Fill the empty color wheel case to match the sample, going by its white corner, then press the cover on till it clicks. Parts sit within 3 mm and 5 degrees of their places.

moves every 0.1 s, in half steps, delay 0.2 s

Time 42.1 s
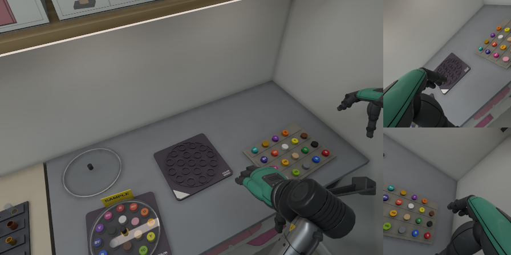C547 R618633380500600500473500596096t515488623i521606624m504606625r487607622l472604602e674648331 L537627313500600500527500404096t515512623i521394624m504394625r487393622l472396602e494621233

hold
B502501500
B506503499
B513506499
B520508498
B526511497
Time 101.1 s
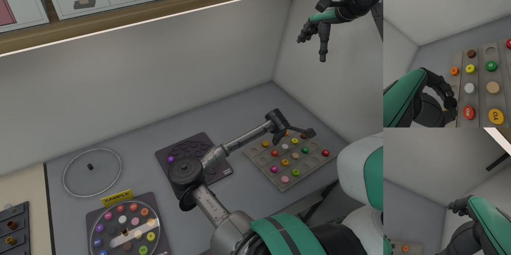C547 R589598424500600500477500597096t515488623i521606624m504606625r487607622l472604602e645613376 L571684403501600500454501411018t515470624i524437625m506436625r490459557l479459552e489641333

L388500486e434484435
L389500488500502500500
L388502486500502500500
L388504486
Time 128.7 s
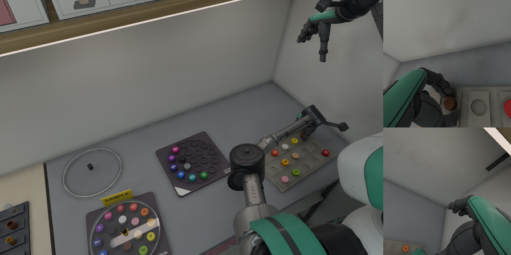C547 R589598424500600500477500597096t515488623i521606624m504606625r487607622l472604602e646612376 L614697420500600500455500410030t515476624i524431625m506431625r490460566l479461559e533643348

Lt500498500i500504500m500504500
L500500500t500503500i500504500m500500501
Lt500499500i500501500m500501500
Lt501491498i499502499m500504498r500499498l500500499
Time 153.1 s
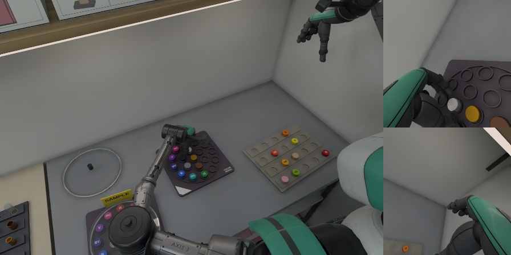C547 R589598424500600500477500597096t515488623i521606624m504606625r487607622l472604602e645612376 L494692405500600500474500403031t515476624i524431626m506430625r490460566l479460559e464636300

L602474496500502498500e510496528
L609482494500504498500e514496534
L611486494500504500500
L613490494500504500500
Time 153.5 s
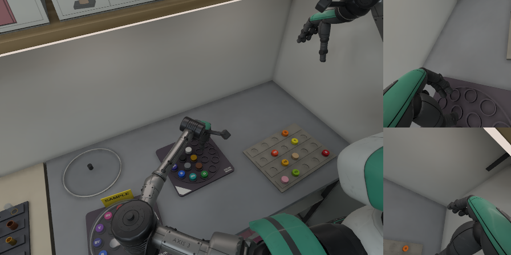C547 R589598424500600500477500597096t515488623i521606624m504606625r487607622l472604602e646612375 L513686404500600500473500404034t515478624i524429626m506428625r490460566l478461560e466635305

L613492494500504500500
L613494494500506500500
L613496494500506500500e537506557
L613496494500506500500e542504558
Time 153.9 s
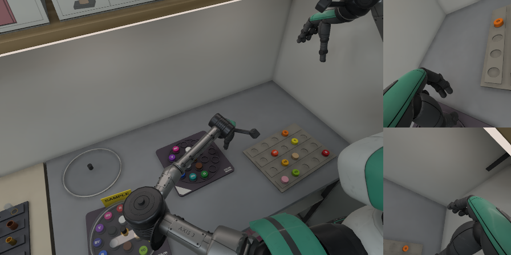C547 R589598424500600500477500597096t515488623i521606624m504606625r487607622l472604602e646612375 L535684402500600500470500405034t515478624i524429626m506428625r490460566l478461560e471637314

L613498494500506500500e548506559
L613500494e554510558
L614502495500506500500e560510558
L614502495502506498500e563508556
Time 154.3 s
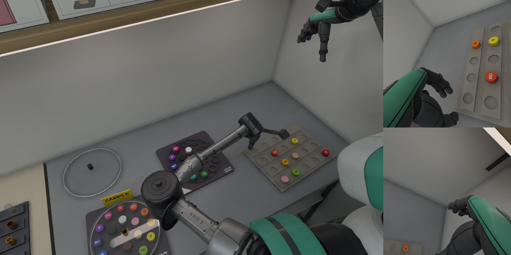C547 R589598424500600500477500597096t515488623i521606624m504606625r487607622l472604602e646612375 L558684401499600500467500406034t515478624i524429626m506428625r490460566l478461560e481639326

L613504494502506498500
L611504494500506500500
L611508492500506500500
L613508494500506500500
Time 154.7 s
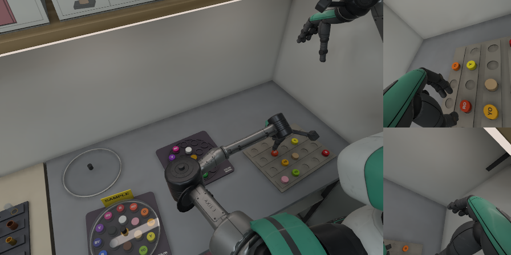C547 R589598424500600500477500597096t515488623i521606624m504606625r487607622l472604602e646612375 L581685400500600500463500407034t515478624i524429626m506428625r490460566l478461560e495641337

L613510494e586504536
L611510494502504500500e589500532
L607512493502504500500e589502523
L599514493500506500500e585506516
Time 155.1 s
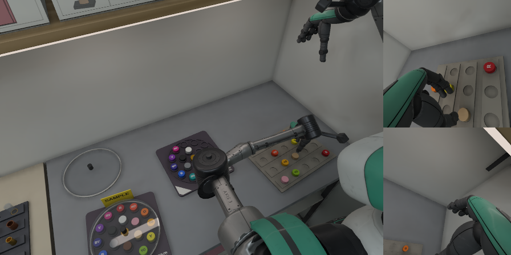C547 R589598424500600500477500597096t515488623i521606624m504606625r487607622l472604602e646612375 L604687398500600500460500409034t515478624i524429626m506428625r490460566l478461560e513642345

L589516493e578506510
L571518497502504498500e562506505
L555516498
L536512498502502500500
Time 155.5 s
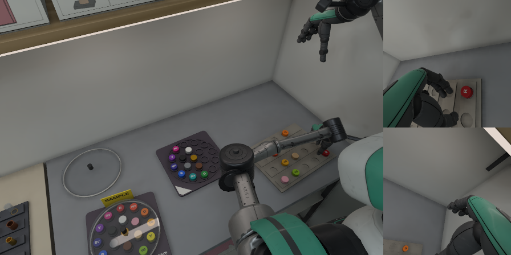C547 R589598424500600500477500597096t515488623i521606624m504606625r487607622l472604602e646612375 L622690397500600500457500410034t515478624i524429626m506428625r490460566l478461560e529643348

L524508497500502500500
L512504497
hold
hold
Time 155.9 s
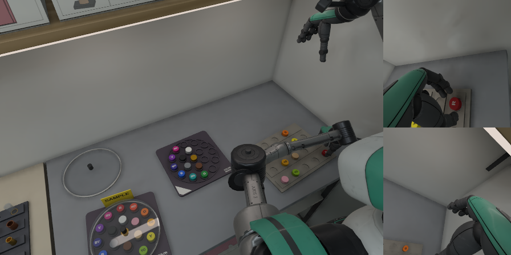C547 R589598424500600500477500597096t515488623i521606624m504606625r487607622l472604602e646612375 L627692396500600500456500410034t515478624i524429626m506428625r490460566l478461560e534643347

hold
L498512502
L499526504
L498528502
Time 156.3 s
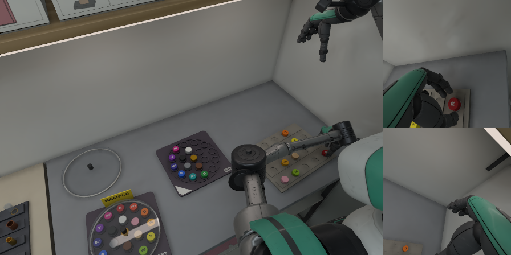C547 R589598424500600500477500597096t515488623i521606624m504606625r487607622l472604602e646612375 L627693397500600500456500410034t515478624i524429626m506428625r490460566l478461560e534644347

L500518500t500497500i500504500m500502500
L500508500t500494500i500506500m500508500
L500504500i500506500m500510500
Lt500495500i500506500m500505500
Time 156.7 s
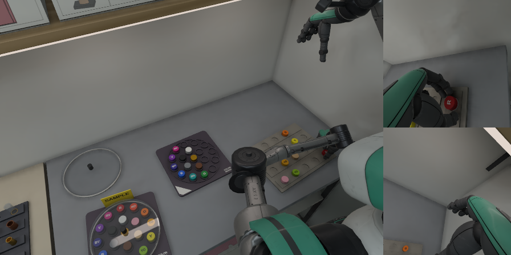C547 R589598424500600500477500597096t515488623i521606624m504606625r487607622l472604602e646612375 L627697397500600500456500410029t515475624i524432626m506431625r490460566l478461560e535646347

Lt500496500m500503500
Lt500498499i500502499
Lt501492498i499503499m500504499r500500498l501499498
Lt501487496i499506498m500507497r500500497
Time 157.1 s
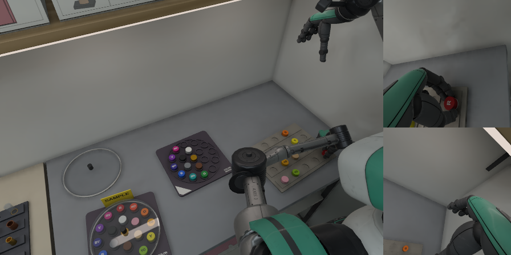C547 R589598424500600500477500597096t515488623i521606624m504606625r487607622l472604602e646612375 L627697397500600500456500410021t515472625i524436626m506436626r490460566l478461560e535646347

L500496500t501486496l501499497
L500480500t501486496i499508498m499508497r500500497
L494464499r500500497l501500498
L468454503r500500497l500500498
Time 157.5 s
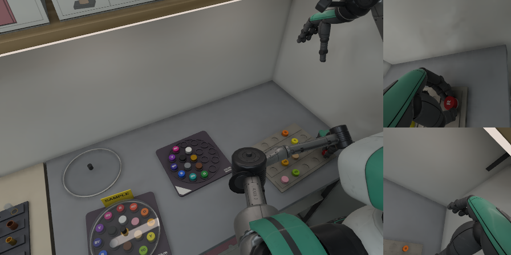C547 R589598424500600500477500597096t515488623i521606624m504606625r487607622l472604602e646612375 L627696397500600500456500410019t515470624i524437625m506437625r490460563l479460557e535645347

L438458505t501489497i499506498m500506498r500500497l500500498
L408466512t501488497l500500498e416484498
L394474511t501486496i499507498m500507497r500499497l500499498e404484490
L386480513t501484496m500508497l500499498e400488483
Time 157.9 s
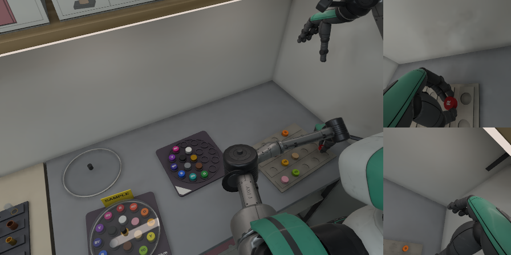C547 R589598424500600500477500597096t515488623i521606624m504606625r487607622l472604602e646612375 L617688398500600500456500410019t515471624i524437625m506437625r490460560l479460554e524642347

L386484513500502500500t501483495i499508497r500499498l500499498e404492474
L384490513r500499498l500499498
L384492513
L384494511t501489497i499505499m500506498r500499499
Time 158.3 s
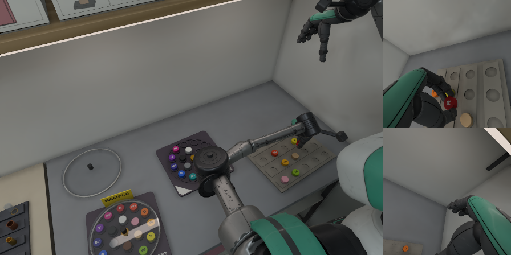C547 R589598424500600500477500597096t515488623i521606624m504606625r487607622l472604602e646612375 L594685401500600501455501411019t515470624i524437625m506437625r490459557l478459552e504641342

L384494513r499498499
L384496513e428488452
L386498513498502500500e434486451
L386500513e442488449
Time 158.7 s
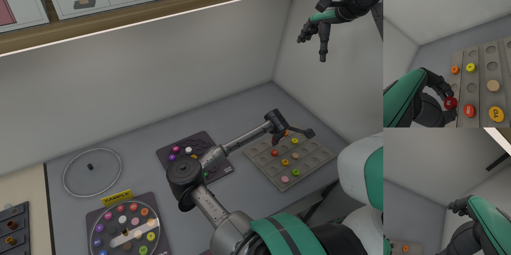C547 R589598424500600500477500597096t515488623i521606624m504606625r487607622l472604602e646612376 L570684404500600500455501411019t515471624i524437625m506437625r490457556l478458551e488640333

L384500513
L384502511
L384502511500502502500
L384504513
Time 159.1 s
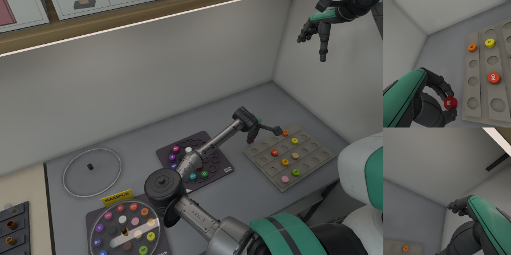C547 R589598424500600500477500597096t515488623i521606624m504606625r487607622l472604602e646612375 L547684407500600500454500411019t515471624i524437625m506437625r489457556l478458551e477638323

L384506513
L386508513
L386508513500502500500t501488497i499506498m499507497e479494470
L386510513e484494475
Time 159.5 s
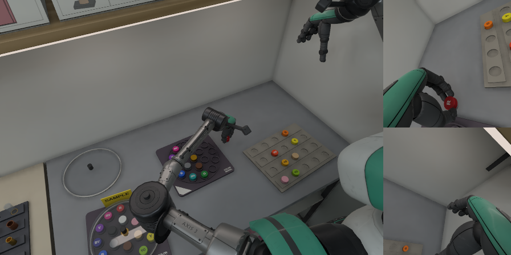C547 R589598424500600500477500597096t515488623i521606624m504606625r487607622l472604602e646612375 L524685410500600500453500412019t515471624i524437625m506437625r489457556l478458551e471638314

L386512513t501487496i499507498m500508496e489498480
L396514511t501484496i499508498m500509497e493502487
L408516508t502484495e497504495
L424516509
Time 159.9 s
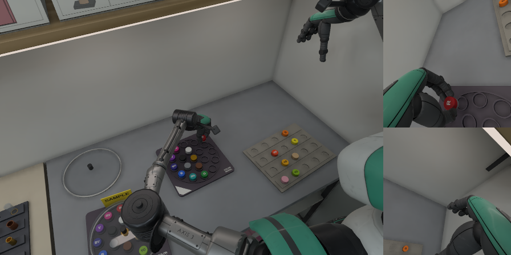C547 R589598424500600500477500597096t515488623i521606624m504606625r487607622l472604602e646612375 L501688412500600500452500412019t515471624i524437625m506437625r489457556l478458551e469637310

L440512507m500509496
L462514502t501489497i499505498m500506497
L476510501
hold
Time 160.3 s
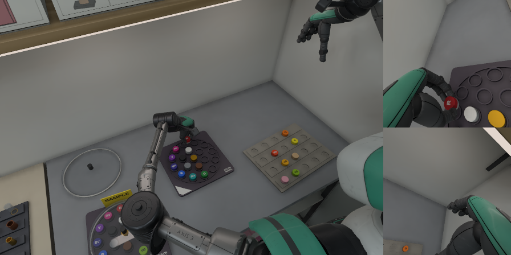C547 R589598424500600500477500597096t515488623i521606624m504606625r487607622l472604602e645612376 L488691414500600500452500412019t515471624i524437625m506437625r489457556l478458551e469639310

hold
L502498500500502500500
L500498500
hold
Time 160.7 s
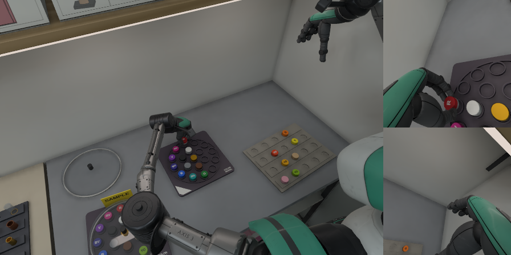C547 R589598424500600500477500597096t515488623i521606624m504606625r487607622l472604602e645612376 L487692414500600500452500412019t515471624i524437625m506437625r489457556l478458551e469639310

hold
L498512502
L497524507
L499528504
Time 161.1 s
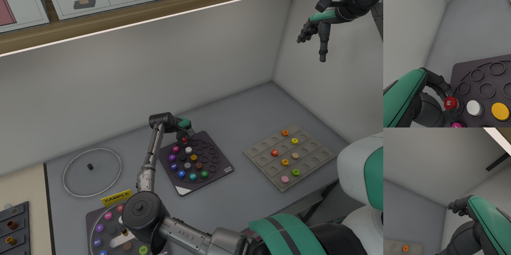C547 R589598424500600500477500597096t515488623i521606624m504606625r487607622l472604602e645612376 L487692414500600500452500412019t515471624i524437625m506437625r489457556l478458551e469639310

L500520502
L498514498
L500510498
L500508500t500486496m500506498
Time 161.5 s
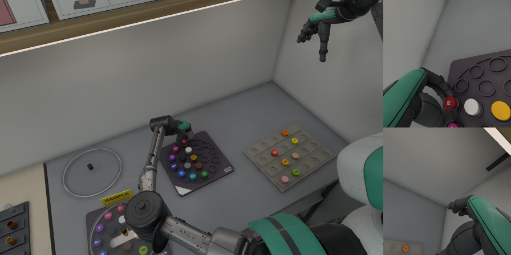C547 R589598424500600500477500597096t515488623i521606624m504606625r487607622l472604602e645612376 L487697415500600500452500412019t515471624i524437625m506438625r489457556l478458551e470641311

L500506502t500489497i499504499m500505498
Lt500496499i500501499m500502499
Lt500501500i500499500m500499500
Lt500501500i500499500
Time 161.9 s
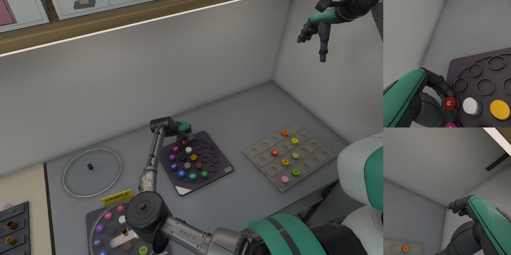C547 R589598424500600500477500597096t515488623i521606624m504606625r487607622l472604602e645612376 L487698415500600500452500412020t515472624i524437625m507438624r489457556l478458551e470641311

Lt500502500i500498500m500498500
Lt500502500i500497500m500497500
Lt500504500i500496500m500495501
Lm500494501
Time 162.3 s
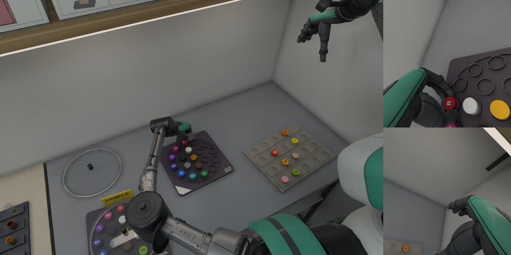C547 R589598424500600500477500597096t515488623i521606624m504606625r487607622l472604602e645612376 L487698415500600500452500412024t515474624i524435625m507436624r489457556l478458551e470642311

Lt500502500m500494501
Lm500495501r500501501l500500501
Lm500499500r500502502l501502502
hold
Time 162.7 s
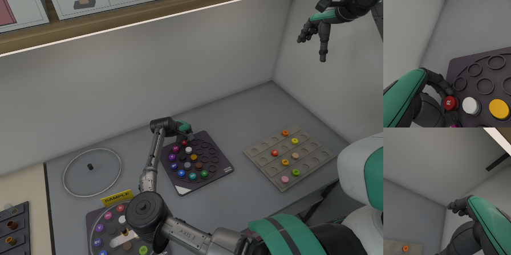C547 R589598424500600500477500597096t515488623i521606624m504606625r487607622l472604602e645612376 L487698415500600500452500412031t515477624i524432625m507430625r490457556l478458551e470642311

Lr500500502l500500502
Li500499500r500500503l500500503
L500498500t500499500r500501504l500500503
L500494498r500501505l500500503
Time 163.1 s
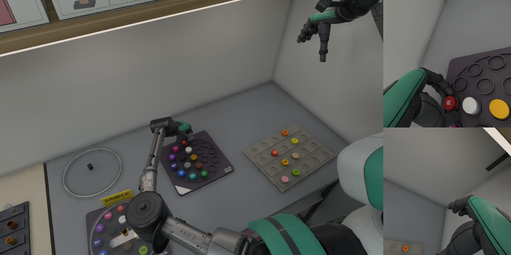C547 R589598424500600500477500597096t515488623i521606624m504606625r487607622l472604602e645612376 L487698415500600500452500412031t515477624i524432625m507430625r490458559l478459554e470642311

L500488498r500501505
L500476498r500501503l501500502
L505462497r500500502
L526454490r500500501
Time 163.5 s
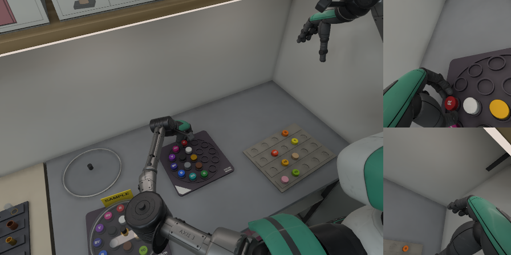C547 R589598424500600500477500597096t515488623i521606624m504606625r487607622l472604602e645612376 L487696415500600500452500412031t515476624i524431625m507430625r490460565l478460557e470641311

L551456481t500502500i500498500m500498500l500500501
L578464471e486478481
L593472465500498500500l500501501
L604480463
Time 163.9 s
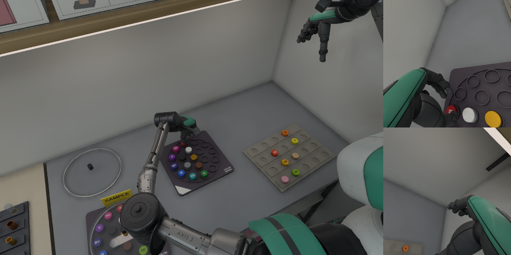C547 R589598424500600500477500597096t515488623i521606624m504606625r487607622l472604602e645612376 L496688411500600500452500412034t515477624i524429625m507429625r490460566l478460558e468637308

L606486462
L606492460l501500501
L604494461
L606496460500498498500
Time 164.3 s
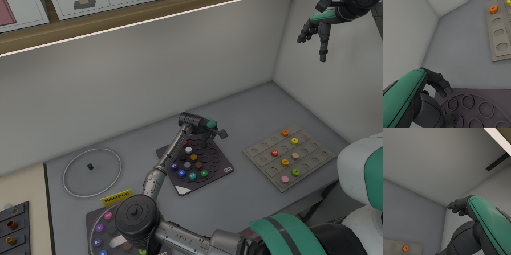C547 R589598424500600500477500597096t515488623i521606624m504606625r487607622l472604602e645612376 L517684403499600500453500412035t515478624i524429625m507428625r490460566l478461559e467636306

L606498460
L606500460e517504529
L606502462e520504535
L606502462500498500500
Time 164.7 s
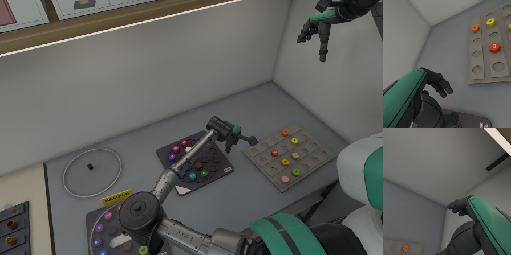C547 R589598424500600500477500597096t515488623i521606624m504606625r487607622l472604602e645612376 L538684395500600500453500412035t515478624i524429625m507428625r490460566l479461560e469637310

L606506460
L604508461
L604510461
L604510461500498500500e551518556
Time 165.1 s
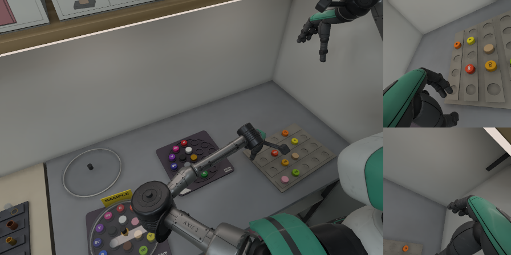C547 R589598424500600500477500597096t515488623i521606624m504606625r487607622l472604602e646612375 L559685387500600500454500411035t515478624i524429625m507428625r490460566l479461560e475640319

L602514461e557518555
L595516465e558518551
L583518469
L566518475
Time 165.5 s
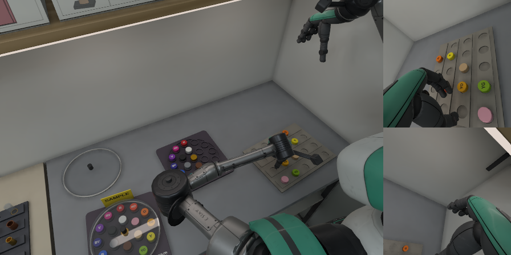C547 R589598424500600500477500597096t515488623i521606624m504606625r487607622l472604602e645612375 L579688379500600500455500411035t515478624i524429625m507428625r490460566l479461560e486644330

L551516481
L534514486500498498500
L521510491
L509506496500500500500
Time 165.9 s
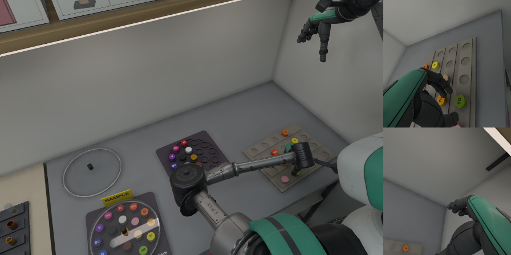C547 R589598424500600500477500597096t515488623i521606624m504606625r487607622l472604602e645612376 L590691375500600500455500411035t515478624i524429625m507428625r490460566l479461560e494648335

hold
hold
hold
L500514502
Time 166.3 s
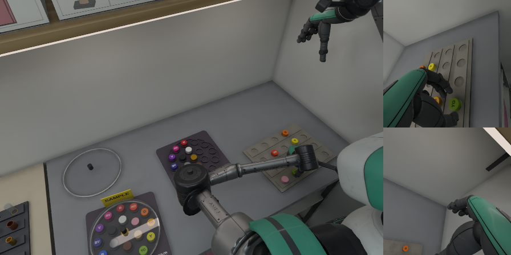C547 R589598424500600500477500597096t515488623i521606624m504606625r487607622l472604602e645612376 L591692375500600500455500410035t515478624i524429625m507428625r490460566l479461560e496648335

L500526502
L500528500
L500518500t500497500i500501500m500502500
L500510500t500495500i500507500m500508500
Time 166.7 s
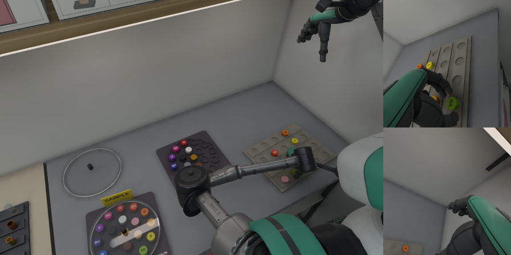C547 R589598424500600500477500597096t515488623i521606624m504606625r487607622l472604602e645613376 L591696375500600500455500411035t515478624i524429625m507428625r490460566l479461560e496650335

Li500509500m500510500
Lt500496500i500504500m500504500
Lt500496500i500504500m500501500
Lt500496500i500499500m500499500
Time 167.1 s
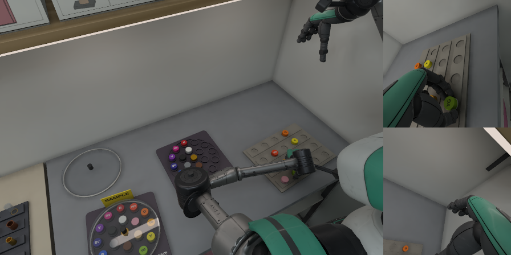C547 R589598424500600500477500597096t515488623i521606624m504606625r487607622l472604602e645612376 L591697375500600500455500410023t515473624i524436625m507436625r490460566l479461560e496651334

Lt500499500i499500500m500501500
Lt501493498i499503499m499505499r500500499l500500498
L500498500t501487496i499507498m499508497r500500497
L500482500i499507498l501500497
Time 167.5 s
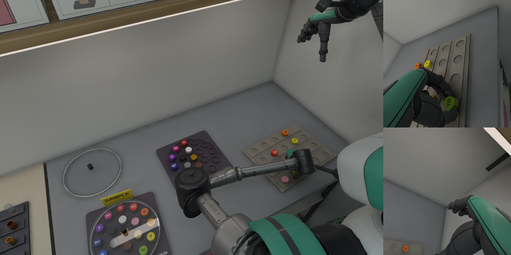C547 R589598424500600500477500597096t515488623i521606624m504606625r487607622l472604602e645612376 L591697375500600500455500411021t515471624i524435625m506435625r490460566l479461559e496651334

L496464501t500490498m500506498r500500497
L476452501t500490497m500506498r500500497l501499498e477470497
L450450505l500500498
L420456507t501488497r500500497l500500498
